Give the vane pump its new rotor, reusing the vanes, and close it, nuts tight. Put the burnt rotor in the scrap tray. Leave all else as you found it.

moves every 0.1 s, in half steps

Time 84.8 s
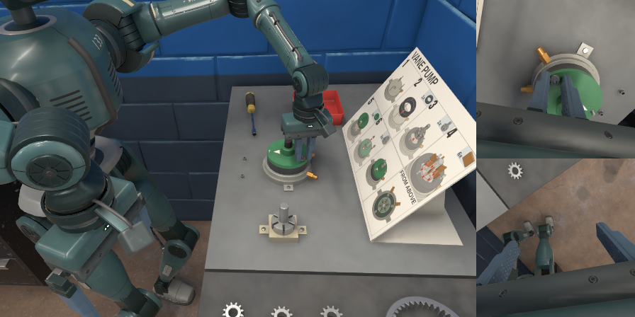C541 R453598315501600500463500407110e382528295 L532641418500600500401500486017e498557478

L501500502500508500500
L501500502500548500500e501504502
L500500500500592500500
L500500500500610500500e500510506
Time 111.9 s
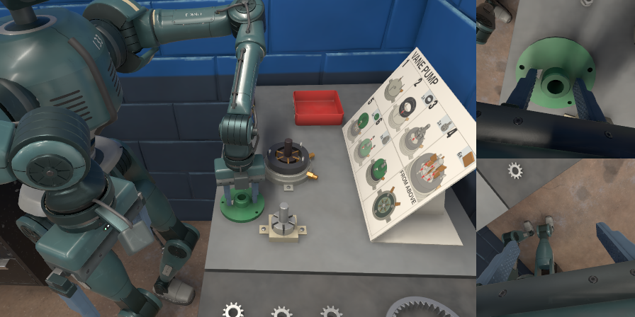C541 R453598315501600500463500407110e382528295 L492654395500600500600500508052e500565462

L508442510
L521418522
L537408537500500500490e491448557
L553414553e487454564
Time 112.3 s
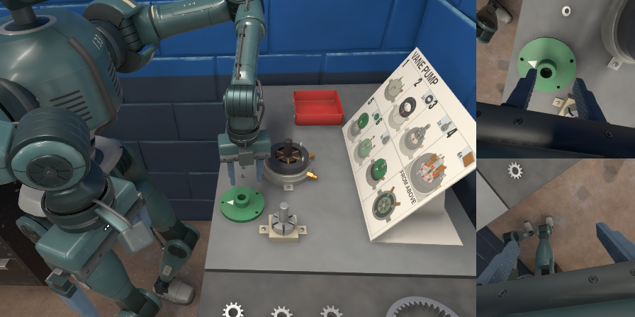C541 R453598315501600500463500407110e382528295 L497637400500600499600500508050e499557470

L566436565e486472571
L574466573
L574488575
L573498571
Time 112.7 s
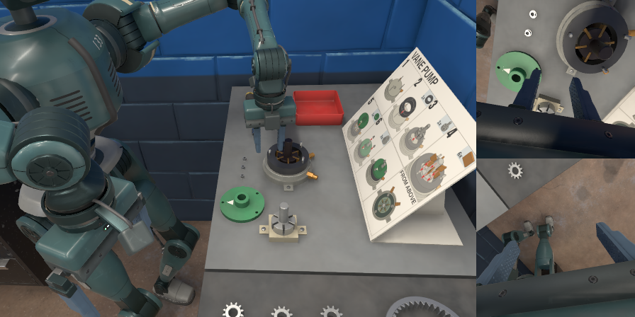C541 R453598316501600500463500407110e382528295 L512628415500600499600500508042e496554486

L563500560
L547502547
L530506529e495500515
L514516514
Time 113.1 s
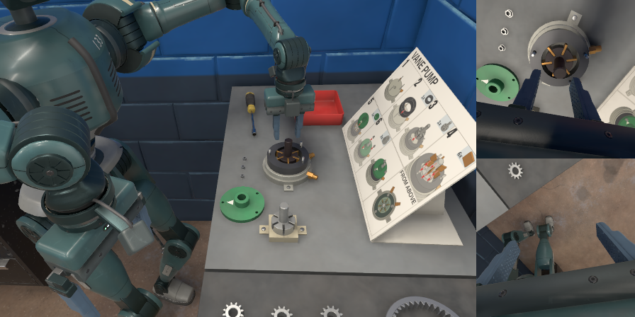C541 R453598316501600500463500407110e382528295 L522629426500600500600501508042e494556493

L506530504
L503548501
L500548500
L500534500
